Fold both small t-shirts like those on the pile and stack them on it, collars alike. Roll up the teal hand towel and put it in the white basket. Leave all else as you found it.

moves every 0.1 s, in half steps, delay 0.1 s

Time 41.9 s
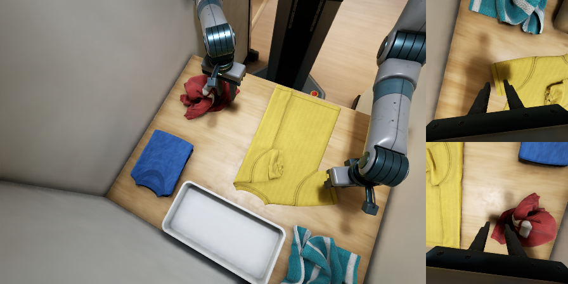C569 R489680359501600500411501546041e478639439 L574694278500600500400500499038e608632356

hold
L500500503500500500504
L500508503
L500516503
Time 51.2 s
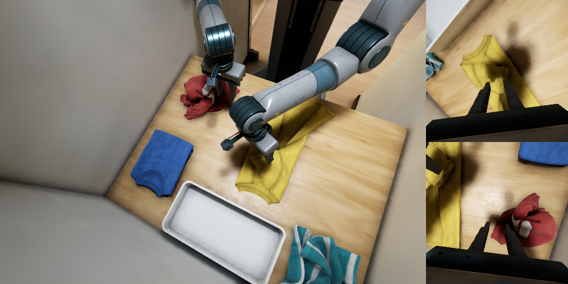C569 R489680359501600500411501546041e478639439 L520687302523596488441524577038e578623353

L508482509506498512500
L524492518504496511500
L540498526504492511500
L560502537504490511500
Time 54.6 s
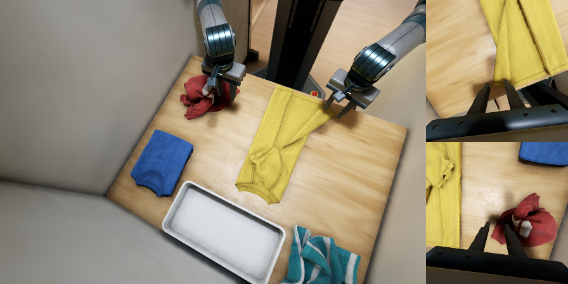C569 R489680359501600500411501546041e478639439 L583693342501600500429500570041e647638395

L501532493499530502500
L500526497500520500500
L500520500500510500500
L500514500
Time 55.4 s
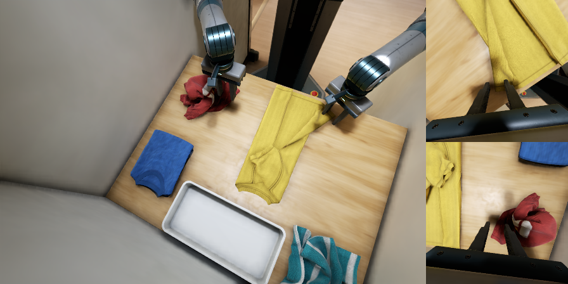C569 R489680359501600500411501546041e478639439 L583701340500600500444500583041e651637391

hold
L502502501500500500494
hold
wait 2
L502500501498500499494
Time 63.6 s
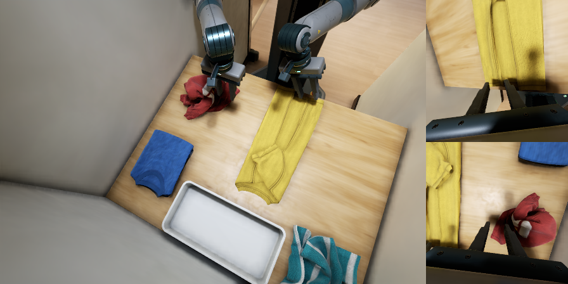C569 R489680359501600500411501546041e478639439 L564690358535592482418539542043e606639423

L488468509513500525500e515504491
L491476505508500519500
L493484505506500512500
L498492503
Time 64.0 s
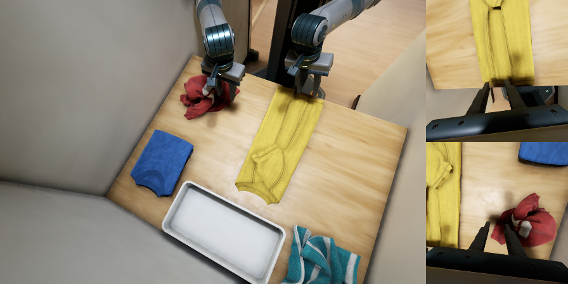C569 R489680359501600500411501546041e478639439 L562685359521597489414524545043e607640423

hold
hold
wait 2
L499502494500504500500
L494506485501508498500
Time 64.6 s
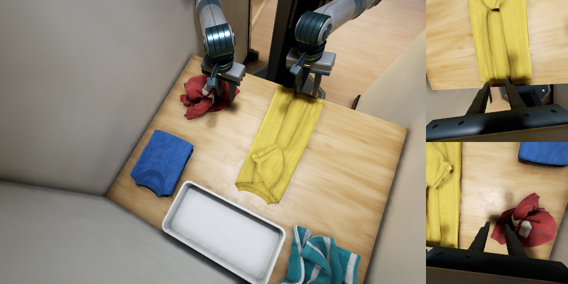C569 R489680359501600500411501546041e478639439 L561684360518598491413521545043e607640423

L488510470503516500500e489504469
L482516455504524498500e483506456
L477522442506532499500e480506444
L471526427507538498500e477508429
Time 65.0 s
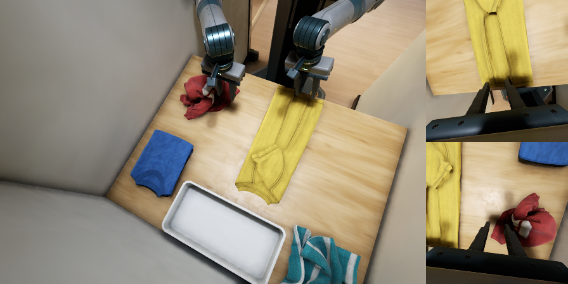C569 R489680359501600500411501546041e478639439 L560685356519598490416521551043e606640420

L467528413507544498500e474506413
L462528399510550497500e469504400
L459526387511556499500e465498389
L457524377511560499500e462492379
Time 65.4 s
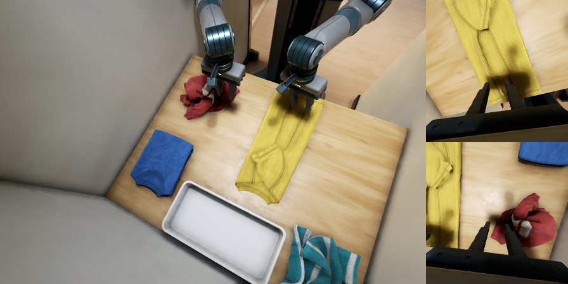C569 R489680359501600500411501546041e478639439 L555690344518598490430520568043e603641408

L454518367513562500500e460486372
L453512362513564503500e460478367
L454504357515564504500e458470363
L454496355513566505500e458462363
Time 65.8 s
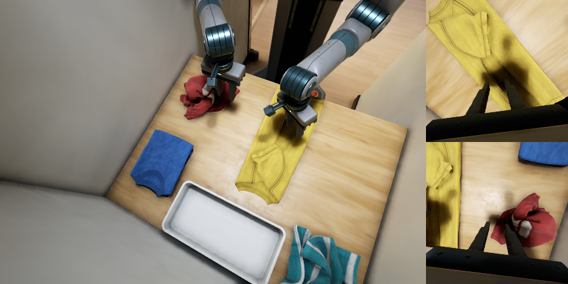C569 R489680359501600500411501546041e478639439 L548693324516598492455515588043e597640389

L455488356515564507500e458454363
L454478360514564508500e460448367
L456470364513562510500e461442371
L457462373510558513500e465436379
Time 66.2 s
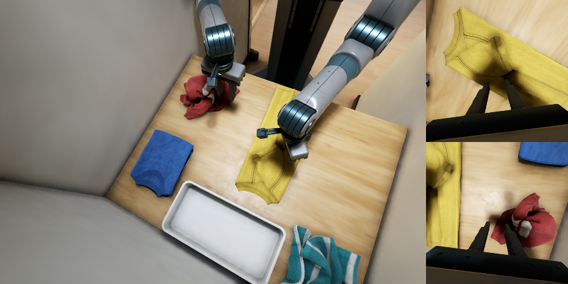C569 R489680359501600500411501546041e478639439 L541693305512599495483507598043e590633368

L461456381509554515500e466432387
L463452392509550515500e469430397
L467450403506548515500e472432407
L468450414505542514500e476436417
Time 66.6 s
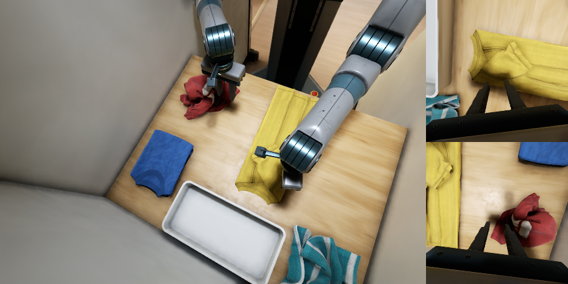C569 R489680359501600500411501546041e478639439 L535688285505600499514500599043e585623350

L471452427505538514500e480440428
L476456440503532512500e481446440
L480462454501526511500
L484470465501518508500
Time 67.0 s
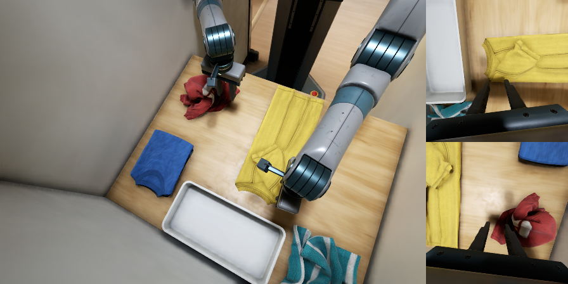C569 R489680359501600500411501546041e478639439 L529680271498600503538498593043e581614338

L490478477501512506500
hold
hold
hold
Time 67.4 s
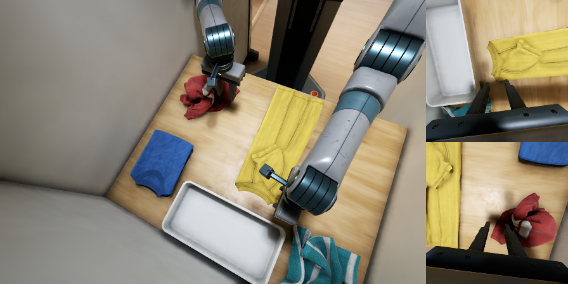C569 R489680359501600500411501546041e478639439 L527677266494600504545499589043e580610334

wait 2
R501498498
R501500493499496502500
R498504480499492502500e504502478
R494508465499484502500e509502466
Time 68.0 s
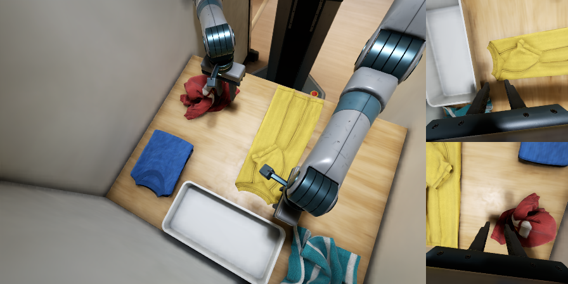C569 R489680359501600500411501546041e477639439 L527676266494600503546500589043e580609333

R492512448500478500500e513502451
R490514431497472500500e515500438
R490516419497466500500e517498427
R488518405497460500500e520496416
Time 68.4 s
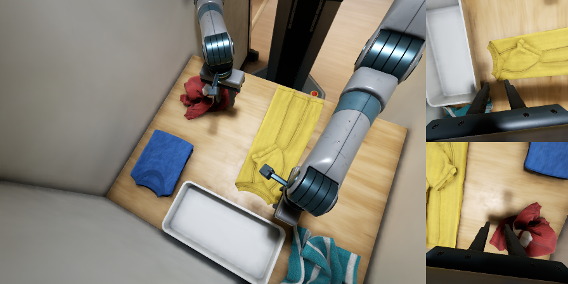C569 R488682352500600500407500537041e479639433 L527676266494600503546500589043e580610333

R489518395497452500500e523492406
R490516386496448499500e525488397
R494514378496442499500e527482391
R496512375496438499500e528478387
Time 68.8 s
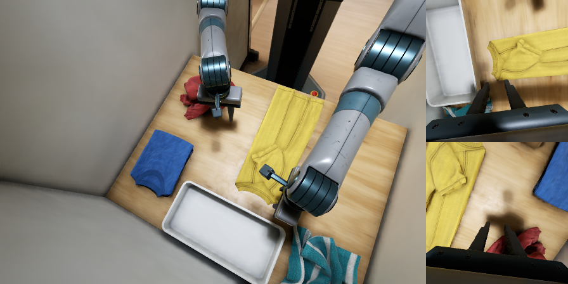C569 R486685339501600499402501518041e482638420 L527676266494600503546500589043e580610333

R503510373496434499500e530472384
R507506374494432501500e531466382
R512502377494430501500e532460385
R518496380494428501500e532454388
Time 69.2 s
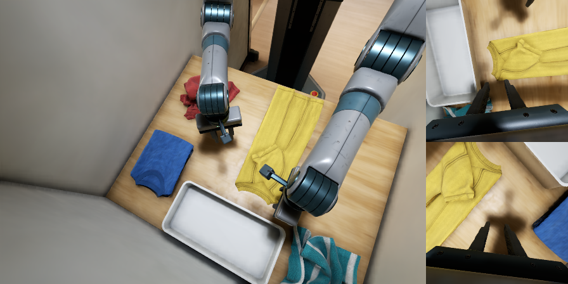C569 R486688317503600498402502481041e487635403 L527677266494600503546500589043e580610334

R525494387496428499500e532450391
R529490395496428499500e533448396
R531488405496432499500e531448405
R533486416494436501500e529448414
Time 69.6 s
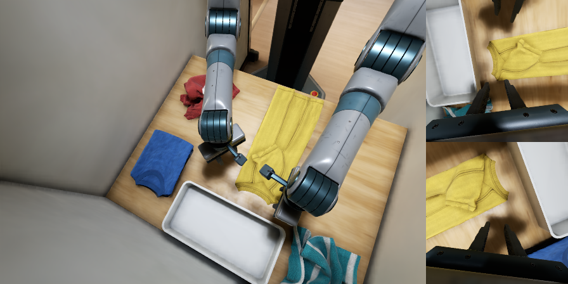C569 R489687299504600497416502446041e492628386 L527677266494600503546500589043e580610334

R534484425494440501500e526450424
R532484436496446499500e525452433
R528486448497454500500e520456442
R526486460497464500500e517464452
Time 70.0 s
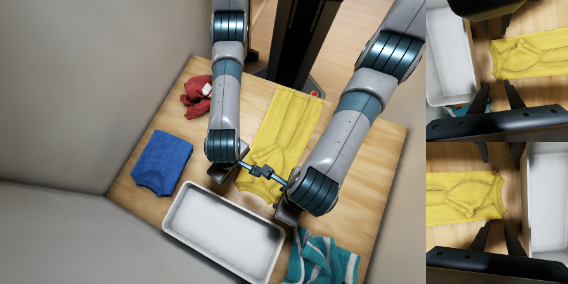C569 R494686287506600497438501422041e496620374 L527677266494600503546500589043e580610334

R521488470497472500500e513470464
R515492481497482500500
hold
hold
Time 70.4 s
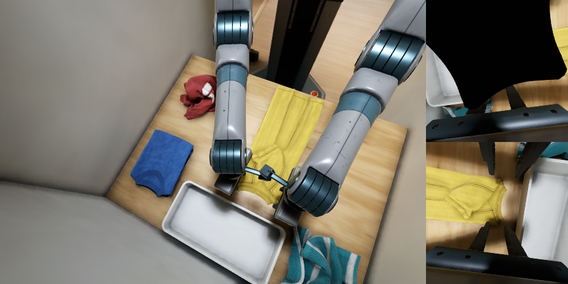C569 R497684281506600497452500412041e498616369 L527677266494600503546500589043e580610334

R500498503500498500500
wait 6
R500496503
hold
hold
hold
R500502503 L502504501
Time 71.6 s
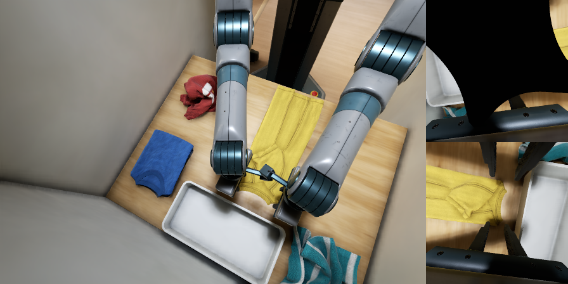C569 R497684281506600497454500411041e499616368 L527677266494600503546500589043e580610334

R500506503500500500503 L502510501500500500503
R500514503 L500524503
R500522503 L500534503
R500530503 L500546503498500499500
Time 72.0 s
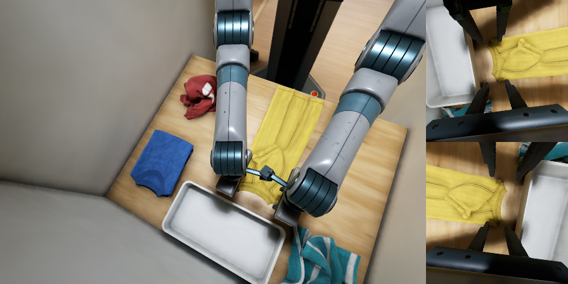C569 R497685281506600497454500411044e498616368 L527678266494600504546499589046e580610334

R500536503500500503505 L500556503
R500540503 L500562503
R502540501 L500564503498500499503
R500540503 L502564504
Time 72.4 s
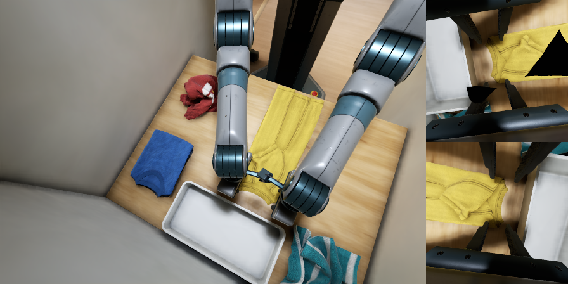C569 R497691281505600497454500411049e499615368 L527687266495600503546499589046e579609333

R502538501499500502503 L502560504
R500534503 L500550503
R500530503 L500540503
R500524503500500500500 L500530503
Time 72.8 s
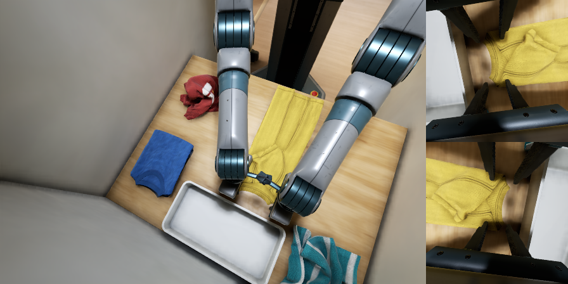C569 R497697281505600497454500411052e499614367 L527697266495600503546499589049e577607332

R500518503 L502522504
R500514503 L502514504
R500510503 L502508504
L502506504
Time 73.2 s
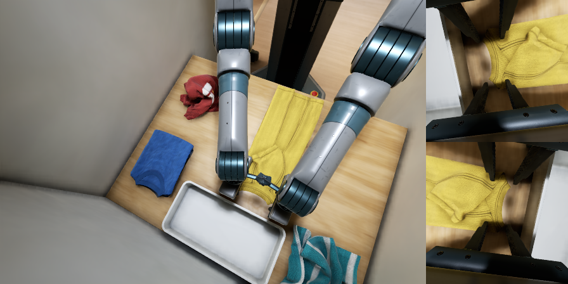C569 R497700281505600498454500411052e499613366 L527700266495600503546499589049e575604331

hold
hold
hold
hold
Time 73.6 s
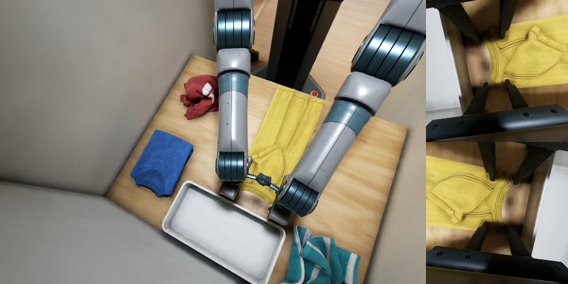C569 R497700281505600498454500411052e499612365 L527700266496600503546499589049e574602330

R500506503499500502493 L502504504499500502495
hold
hold
hold
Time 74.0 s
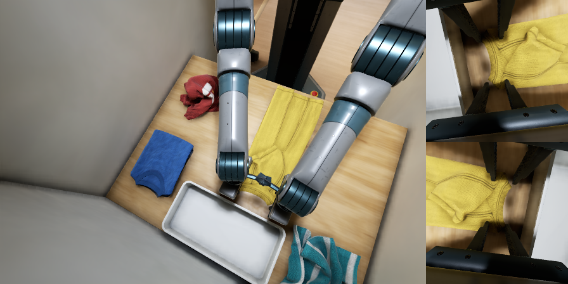C569 R497700281505600498454501411045e499612365 L527700266495600503546499589044e574603330

R500506503498500499494 L502506504498500499493
hold
hold
R499506502499500502500 L502504504499500502500
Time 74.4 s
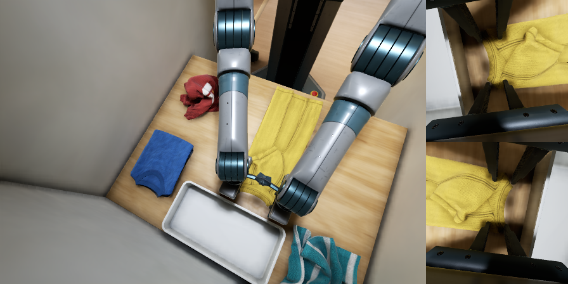C569 R497700281505600498454501411039e499612365 L527701266496600503546499589038e574603330

hold
hold
R499506502499500502497
R499506502497500500496
